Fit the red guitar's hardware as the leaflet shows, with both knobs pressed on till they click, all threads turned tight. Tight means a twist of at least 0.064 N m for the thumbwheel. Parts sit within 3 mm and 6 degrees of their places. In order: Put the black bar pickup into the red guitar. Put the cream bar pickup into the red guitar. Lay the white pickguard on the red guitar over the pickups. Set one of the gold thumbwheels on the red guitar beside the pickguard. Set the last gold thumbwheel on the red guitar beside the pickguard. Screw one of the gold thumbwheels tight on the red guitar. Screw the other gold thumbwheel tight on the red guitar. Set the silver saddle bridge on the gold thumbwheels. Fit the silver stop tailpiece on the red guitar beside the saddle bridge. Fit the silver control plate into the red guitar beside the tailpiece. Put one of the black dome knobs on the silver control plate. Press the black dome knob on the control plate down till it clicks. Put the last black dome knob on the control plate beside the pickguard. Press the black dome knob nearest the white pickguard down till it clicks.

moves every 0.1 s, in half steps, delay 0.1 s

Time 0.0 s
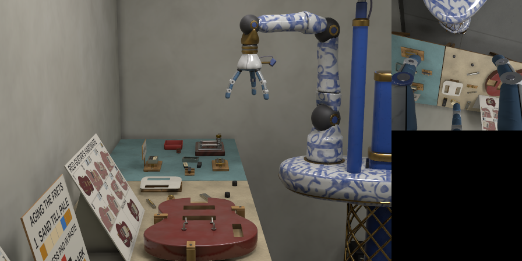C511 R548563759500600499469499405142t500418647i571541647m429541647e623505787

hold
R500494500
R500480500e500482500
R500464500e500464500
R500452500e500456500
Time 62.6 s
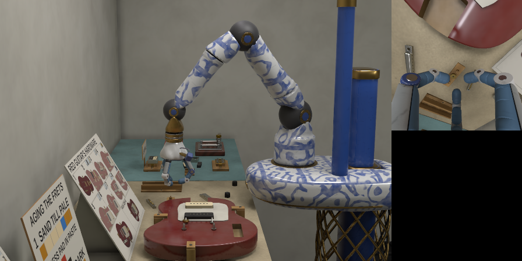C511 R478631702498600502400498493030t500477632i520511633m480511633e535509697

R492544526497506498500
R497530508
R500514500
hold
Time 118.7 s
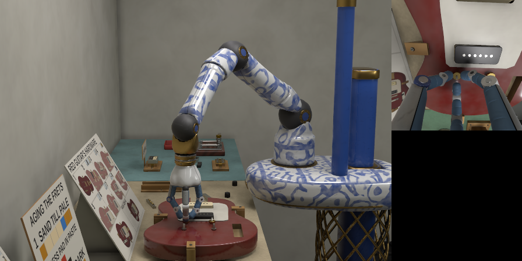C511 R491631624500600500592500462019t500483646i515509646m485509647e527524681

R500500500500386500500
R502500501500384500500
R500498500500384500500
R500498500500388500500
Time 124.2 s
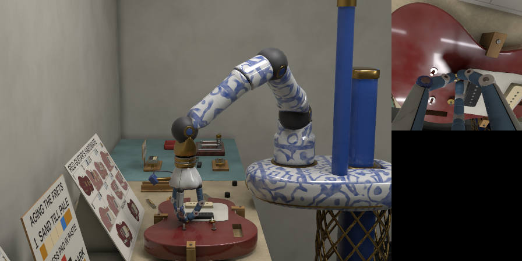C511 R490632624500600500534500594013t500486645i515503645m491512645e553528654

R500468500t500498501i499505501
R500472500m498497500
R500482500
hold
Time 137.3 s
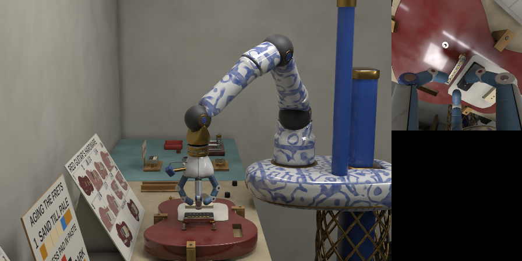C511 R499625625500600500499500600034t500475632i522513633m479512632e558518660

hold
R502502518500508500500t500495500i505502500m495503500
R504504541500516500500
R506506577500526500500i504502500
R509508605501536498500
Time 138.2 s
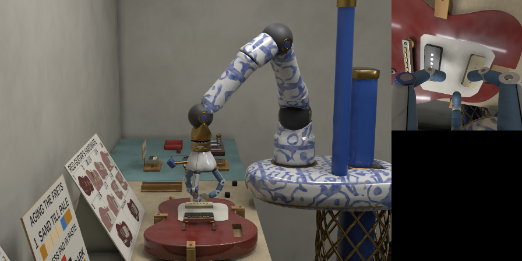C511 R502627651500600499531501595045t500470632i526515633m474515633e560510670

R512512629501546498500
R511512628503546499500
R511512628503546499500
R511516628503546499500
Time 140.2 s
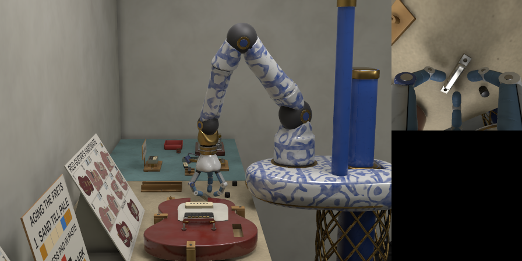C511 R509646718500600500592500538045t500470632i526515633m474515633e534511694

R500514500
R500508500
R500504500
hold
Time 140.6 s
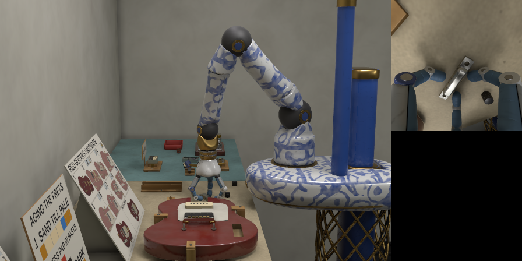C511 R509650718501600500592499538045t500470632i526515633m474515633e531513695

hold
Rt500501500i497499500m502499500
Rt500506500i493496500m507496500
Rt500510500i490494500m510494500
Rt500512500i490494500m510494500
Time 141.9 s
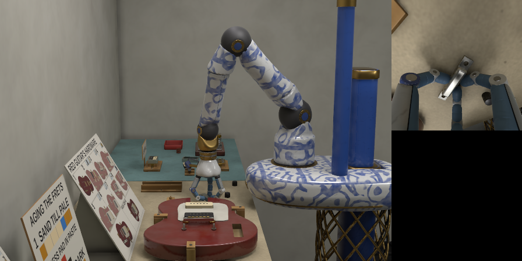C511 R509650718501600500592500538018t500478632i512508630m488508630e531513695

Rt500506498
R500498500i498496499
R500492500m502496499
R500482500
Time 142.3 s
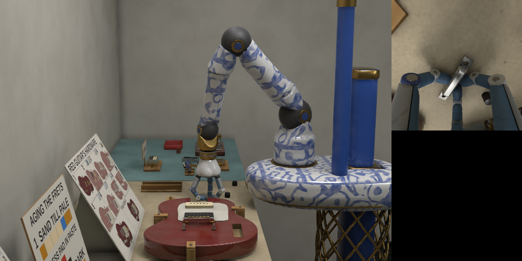C511 R509650718501600500592500538017t500479632i511508631m489508631e531513695

R499466497i497496497m503497497
R499450494500498500500
R499436480502494501500
R497430462502488501500
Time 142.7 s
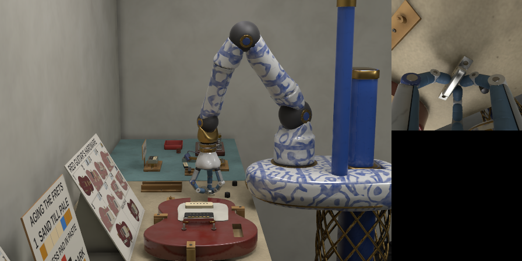C511 R509642717500600499592500540016t500479632i511508631m490508631e537509693

R494436433501478498500
R491448412501472498500
R490464397500468500500
R491478391500464500500m501496499
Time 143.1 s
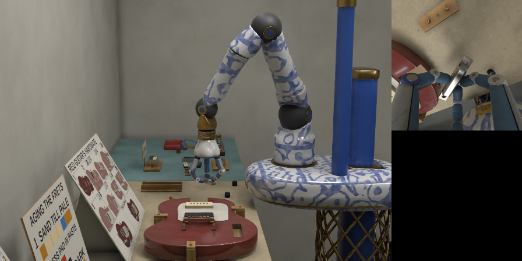C511 R507629701500600500584500554016t500479632i511508631m490508630e553502687

R490490390500464500500
R491498388498464499500
R491500388498464499500
R490500390497464501500
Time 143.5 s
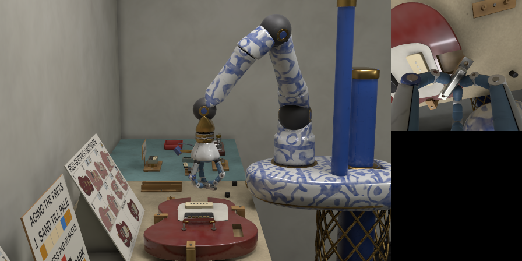C511 R505627677501600501566499575016t500479632i510508631m490508631e559504679

R491500388497464501500e507526457
R491502388497464501500
R491502388498464499500
R489500391498464499500
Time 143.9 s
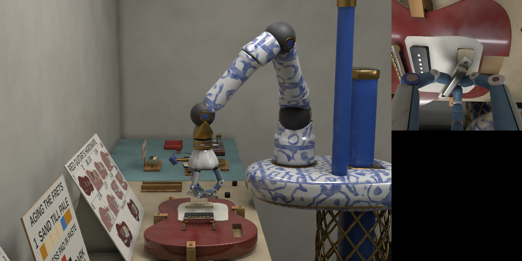C511 R503627653500600501543499590016t500479632i510508631m490508631e561509669

R490500390497464501500
R491502391497464501500
R492504401497468501500
R490506411497472501500
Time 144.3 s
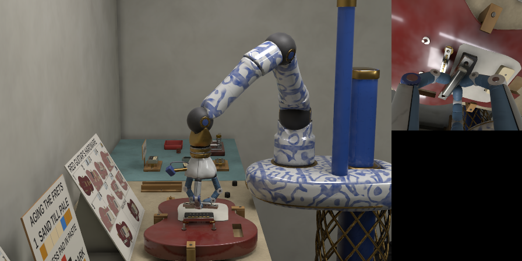C511 R501627629501600501518499598016t500479632i510508631m490508631e560517661

R491510427497476501500
R493512445497482501500
R495512468497490501500
R498512484
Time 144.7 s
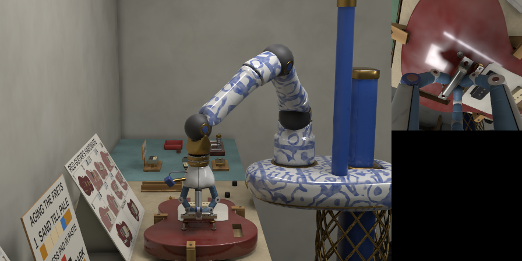C511 R500629616500600501503499600016t500479632i510508631m490508631e558525655

R501508496
hold
R499500502500498500500
hold
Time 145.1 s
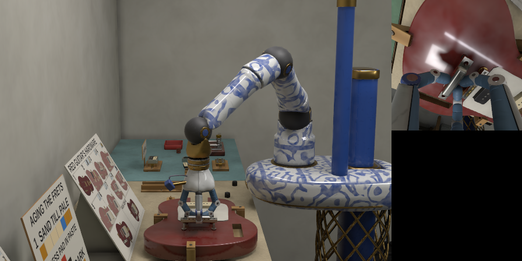C511 R500631614500600500501500600016t500479632i510508631m490508631e557527654

R499498502500500500500
R502498501
hold
hold
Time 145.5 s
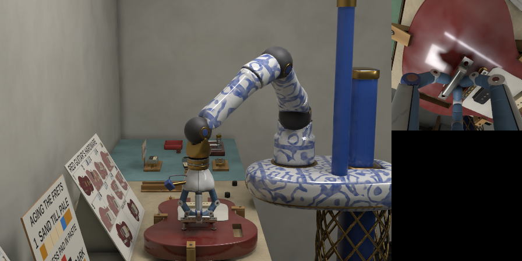C511 R500631614500600500501500600016t500479632i510508631m490508631e557527654

R501502503
R501504503
R502504501
R500504500
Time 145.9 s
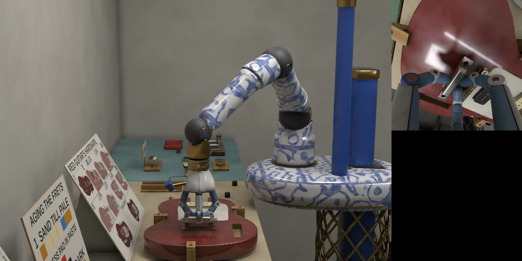C511 R500632614500600500501500600016t500479632i510508631m490508631e557527654

hold
hold
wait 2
R500502500t500506497i498495498m500496499
R500506500
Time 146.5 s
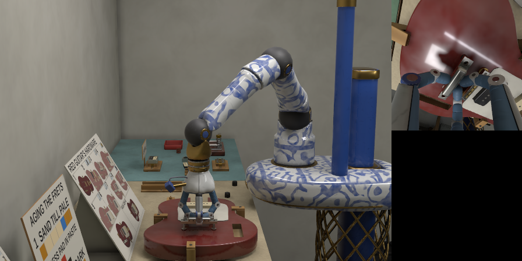C511 R500632614500600500501500600016t500479632i510508631m490508631e557527653

R500510500
R500512500
R500512500
R502510501
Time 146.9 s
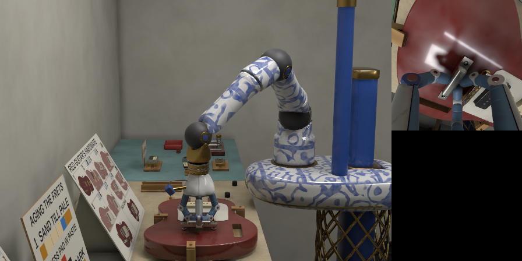C511 R500635614500600500501500600016t500479632i510508631m490508631e556529653

R502506501
R500502500
hold
R500500500
hold
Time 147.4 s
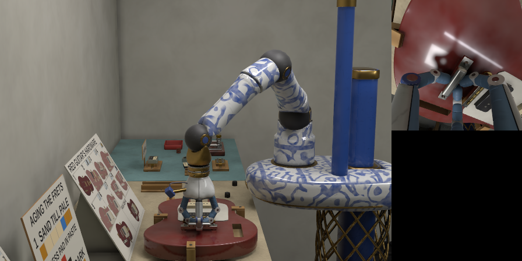C511 R500636614500600500501500600016t500479632i510508631m490508631e556529652

Rt500504497i499496498m500497499
Rt500501500i500499500m500499500
Rt500499500i501500500m499500500
Rt500499500i501501500m499501500
Rt500498500i502501500m498501500
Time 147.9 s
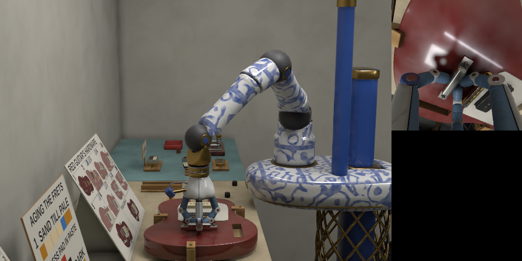C511 R500636614500600500501500600018t500477633i511508631m489508631e556529652

Rt500498499i503501500m497501500
Rt500495500i507503500m493503500
Rt500494500i511505501m489505501
Rt500497500
Ri507503501m493503501
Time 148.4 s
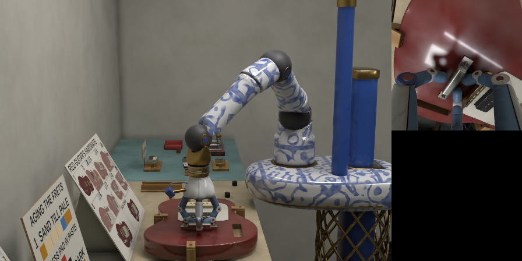C511 R500636614500600500501500600030t500472633i517511632m483511631e556529652

hold
R500494500
R500488500
R500478500
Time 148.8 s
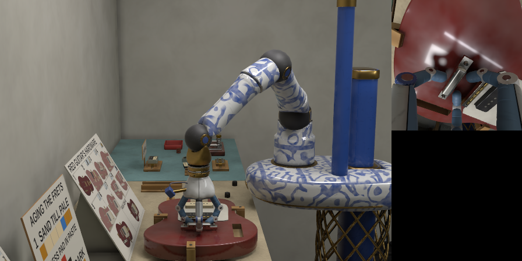C511 R500636614500600500501500600040t500472632i524514633m476514632e556529652

R502470501
R500470500
R499478502
R499488502
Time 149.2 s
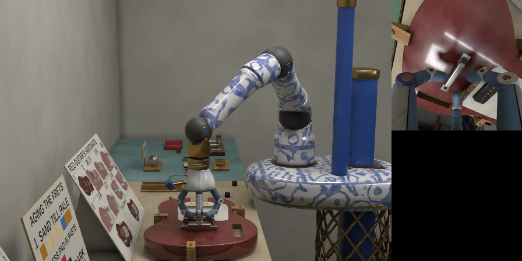C511 R500631614500600500501500600040t500472632i524514633m476514632e557526654

hold
hold
hold
R499492512t500506500i496497500m504498500
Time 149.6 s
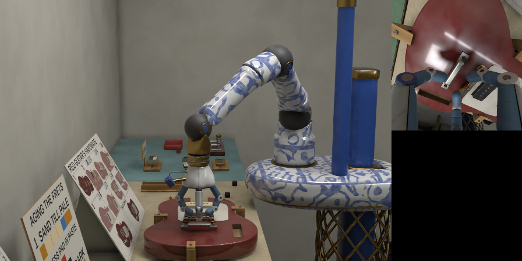C511 R500629614500600500501500600040t500472632i524514633m476514632e557526654

R496484531500502500500
R491482564500508500500t500505500i496497500m504498500
R488484593500512500500t500503500i496498500m504497500
R488488612500512500500t500502500i496498500m504497500
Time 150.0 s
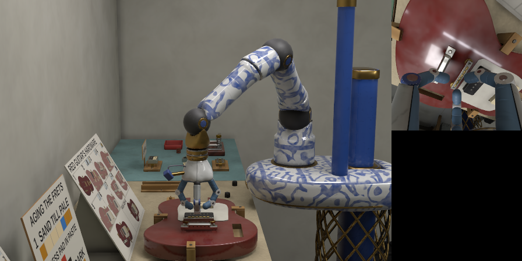C511 R499626624500600500505500600030t500477632i520511633m480512632e558522658

R485494620502512501500t500502500
R485498620503514499500t500500499i497499499m502499499e493468539
R485498620501514498500t500506497i491495495m509495495e489474538
R485498620501514498500t500499500i499499500m501500500
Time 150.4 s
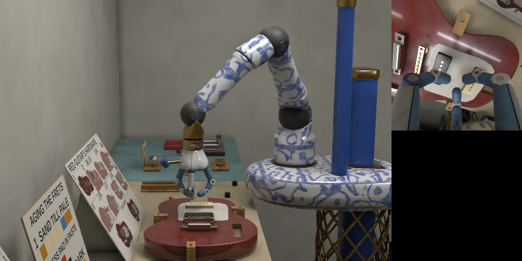C511 R496625649500600499514501599023t500479632i516510632m483509632e556512668

R485498620503514499500t500504499i494496497m506497497
R484500621502514501500t500499502i504502503m496502503
R485500623502514501500i504502502
R485498620501514498500
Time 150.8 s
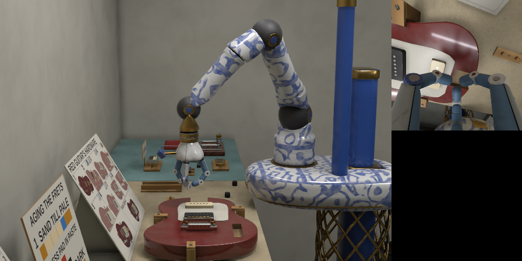C511 R493625672500600499523501597015t500482631i512507630m488507630e552507678

R485498620501514498500
R485500620502514501500
R484500621502514501500
R479500618501514498500
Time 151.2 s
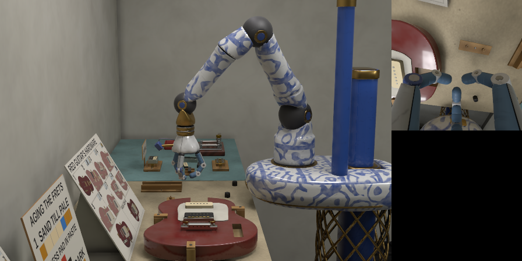C511 R489625701500600499535501594022t500481633i516509633m484509633e547505688

R468500613501514498500
R444500597502514501500
R419500574502514501500
R400502531502512501500
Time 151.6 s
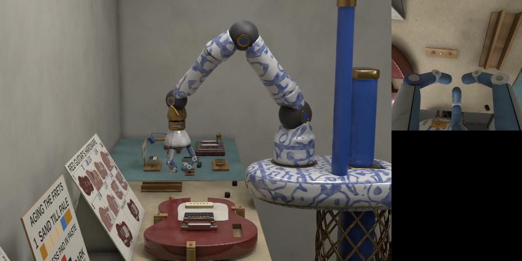C511 R480625724500600499544500590022t500481633i517509633m484509633e537508696

R390502489502510501500
R388500459502506501500
R393502440
R395506434499502502500
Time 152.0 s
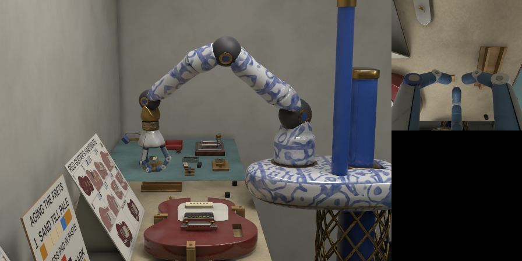C511 R457625721501600500550499587022t500481633i517509633m484509633e523520695

R398510434
R400522433499504502500
R410532437
R435544454
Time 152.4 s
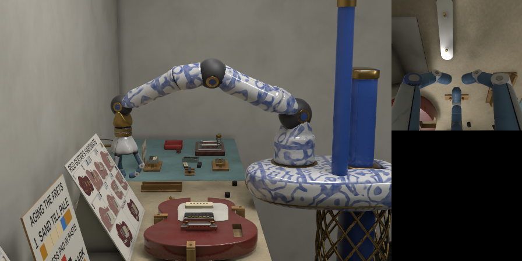C511 R435628708502600500552499586022t500481633i517509633m484509633e511538693

R459550468
R479542481
R493528493
R499514497
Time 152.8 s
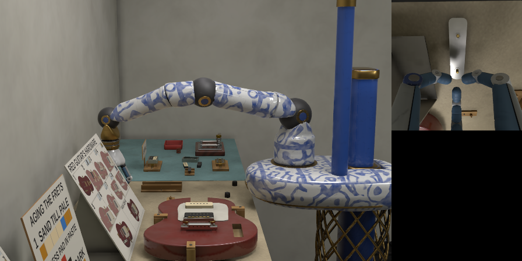C511 R427638703501600500552499586022t500481633i517509633m484509633e505553695

hold
hold
hold
R497504501
R496510502499502502500
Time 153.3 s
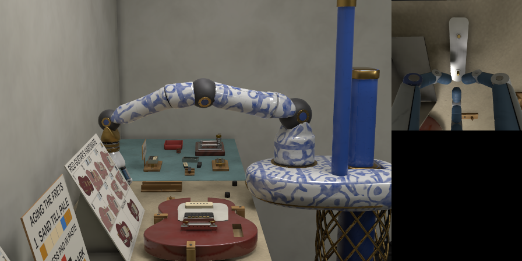C511 R427639703501600500552500586022t500481633i517509633m484509633e505554695

R495518504
R496524502
R497524501
R499520502
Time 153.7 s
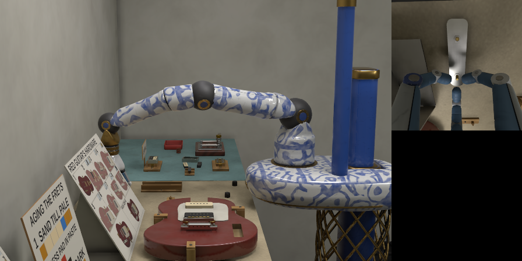C511 R426642703500600500552500585022t500481633i517509633m484509633e504556696

R500514500
R500510500
hold
hold
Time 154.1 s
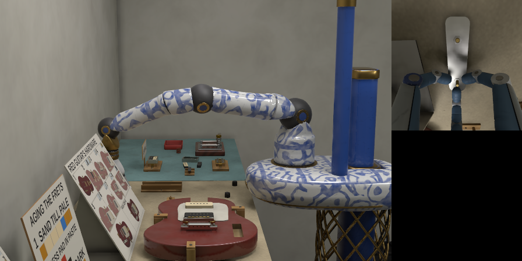C511 R426646703500600500552500585022t500481633i517509633m484509633e503558696

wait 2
Rt500503500i497499500m503499500
R501500503t500506500i496498500m505498500
Ri496498500
Rt500504500i496497500m505497500
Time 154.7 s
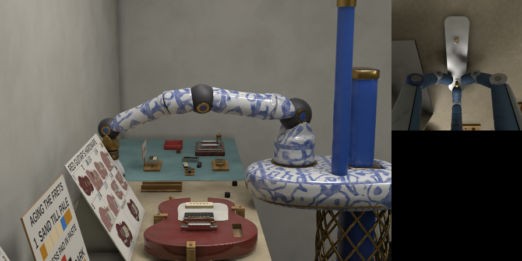C511 R426646704500600500552500585016t500485633i514508633m487508633e503558696

Rt500504500i496497500m505497500
Rt500504500i496497500
Rt500504500i495498500m505497500
Rt500499500i495498500m500500499
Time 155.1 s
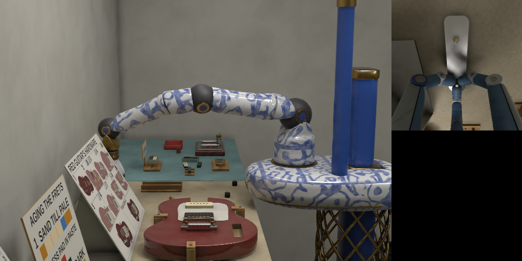C511 R426646704500600500552500585006t500489633i510505633m491506633e503558696

Rt500502497i496498496m504497496
R500494500t500506495i492496492m509495492
R500484500t500508495i491495492m511494492
R503470499t500506496i493496494m509495494
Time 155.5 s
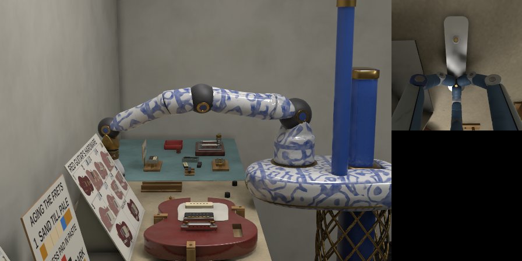C511 R426645704500600500552500585006t500489633i509505633m491505633e503558696

R506458502
R514442504502498501500t500507495e517454485
R527432506500494500500t500508495i491495493m510494493e526440479
R547434512500490500500t500508494i490495492m511493492e538420480
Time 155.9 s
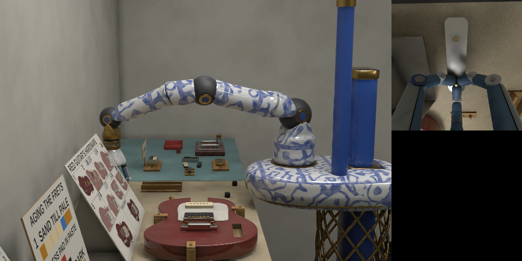C511 R428635704499600500551500586006t500489633i509505633m491505633e505551695

R564442519500486500500t500509494i490494491m512493491
R578456524501484498500
R587470525501482498500
R591484525501480498500
